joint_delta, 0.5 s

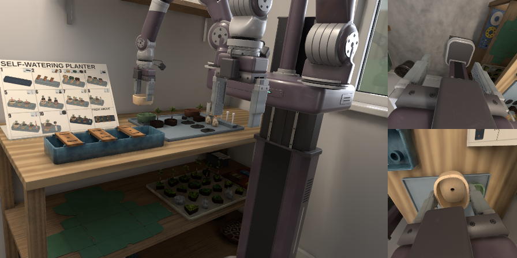R joints 70 26 34 99 -1 21 -76, 183 -524 152, -1 -1 -100, 14 -99 0, 69. L joints -4 14 20 117 0 30 4, 378 167 251, 0 0 -100, 0 -100 0, 94. Torso joints 842. Base. Camera 839 557 380, -64 -72 -27, -76 64 10

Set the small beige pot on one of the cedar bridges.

R282540492459513513731495 L500500500500501500499500 B500500500
